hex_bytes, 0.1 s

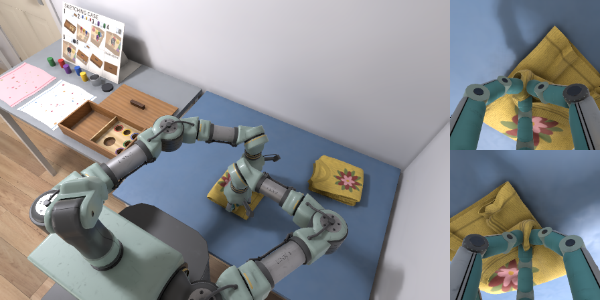R 50 976 496, -6 100 8, -99 -6 9, 3, tips 0 -9 144, 8 5 144, -8 5 144. L 114 976 612, 3 100 -2, 57 -3 -82, 3, tips 0 10 143, 10 -5 144, -6 -3 142. Base. Camera 1016, 1 79 61, 100 -1 0

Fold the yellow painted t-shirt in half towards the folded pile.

80C7E2800800800800E5880080080080080080080080080080A8178068077FC7FFEB2800800800800800800800800800800800800
